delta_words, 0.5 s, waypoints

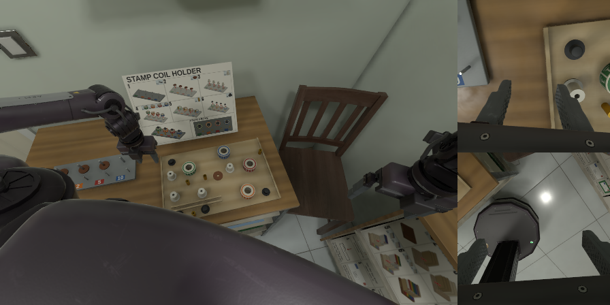R 344 433 134, 0 100 0, 93 0 -38, 110. L -302 629 359, 0 100 0, 100 0 3, 51. Base. Head 22 58. Camera 726, 0 85 53, 100 0 0

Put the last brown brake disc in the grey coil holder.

R right 1 tipaway 0 L right 192 near 18 cw 10 B500500500
